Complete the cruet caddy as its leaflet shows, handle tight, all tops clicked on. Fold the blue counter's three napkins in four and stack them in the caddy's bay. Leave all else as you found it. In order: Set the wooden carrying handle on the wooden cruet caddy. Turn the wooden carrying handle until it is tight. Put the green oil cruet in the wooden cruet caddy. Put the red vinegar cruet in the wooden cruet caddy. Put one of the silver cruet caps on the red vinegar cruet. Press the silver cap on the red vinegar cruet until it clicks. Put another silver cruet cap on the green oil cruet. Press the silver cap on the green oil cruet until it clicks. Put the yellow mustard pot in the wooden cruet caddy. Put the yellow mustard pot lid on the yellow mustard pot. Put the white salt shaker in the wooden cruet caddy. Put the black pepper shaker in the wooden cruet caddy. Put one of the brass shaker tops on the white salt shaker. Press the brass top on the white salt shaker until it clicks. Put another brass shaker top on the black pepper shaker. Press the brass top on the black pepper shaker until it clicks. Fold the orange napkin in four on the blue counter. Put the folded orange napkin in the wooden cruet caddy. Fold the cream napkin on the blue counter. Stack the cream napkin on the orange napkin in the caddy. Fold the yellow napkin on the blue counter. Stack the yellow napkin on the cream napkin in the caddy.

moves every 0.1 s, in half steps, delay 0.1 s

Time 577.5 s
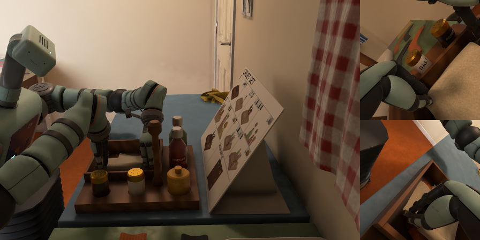C521 R441605435500599486499514599000t513530605i520542605m505543607e412578356 L473605435500599486500514599000t513472605i517460605m502460606e439587523

hold
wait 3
R497496503
R499496504 L497496506
hold
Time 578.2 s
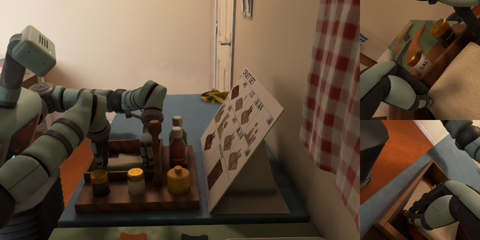C521 R441605435500599486499514599000t513530605i520542605m505543607e412578356 L473605435500599486500514599000t513472605i517460605m502460606e439587524

hold
hold
Rt502521491i497490495m499492495 Lt502478492i499512494m502506497
Rt500510496i497499498m499501498 Lt501489496i500501499m501497499
Rt500496499i499510500m499512499 Lt500503499i501486502m500487500
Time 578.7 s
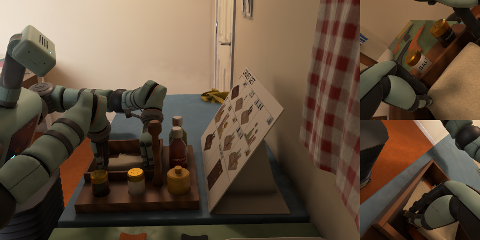C521 R441605435500599486499514599000t513531605i520543605m503543606e412578356 L473605436500599486500514599000t513471605i517459605m502459606e439587524

Rt500490499i498515500m501515499 Lt500508499i501481501m501484500
Rt500487500i499516500m501514499 Lt500511500i500483499m501484500
Rt500491500i499509500m500507500 Lt500508500i500492499m501492500
Rt500497500m500502500 Lt500503500
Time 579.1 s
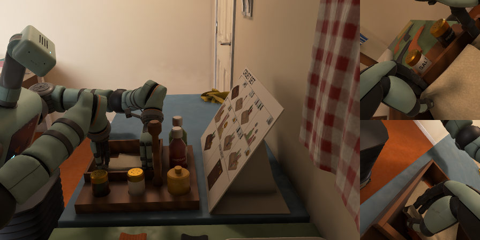C521 R441605435500599486499514599024t513521604i518558605m504558605e412578356 L473605436500599486500514599025t513479604i518442605m503442605e439587524

Li500501500
Ri500499500 Lm500501500
hold
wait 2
R497486503503500500500 L497486503501500499500
